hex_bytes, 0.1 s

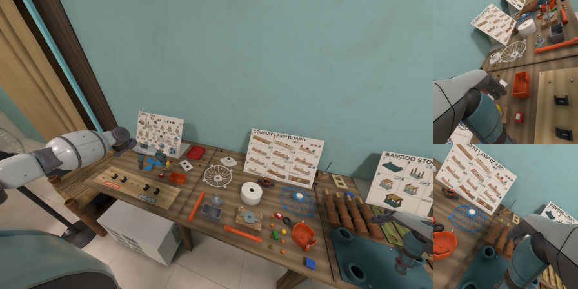R 554 531 187, 1 100 0, 34 0 94, 119, tips 21 -14 152, 30 130 154, 6 130 154. L -391 632 637, -3 100 3, -96 -2 -30, 114, tips 21 10 153, 33 -125 154, 9 -125 154. Base. Camera 1551, 0 60 80, 100 0 0

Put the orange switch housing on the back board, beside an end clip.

8008008008008008000008008008008008008008008008008297007FC81A8058C40A3800800800800800800800800800800800800
